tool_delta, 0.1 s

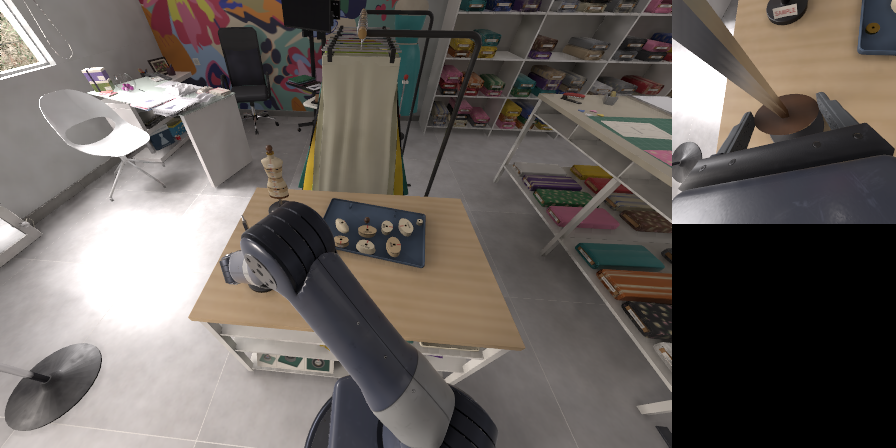R -265 652 488, -11 72 69, 99 0 15, 90. Base. Head 6 45. Camera 1534, 0 71 70, 100 0 0

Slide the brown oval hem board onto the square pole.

R486502514499500500490
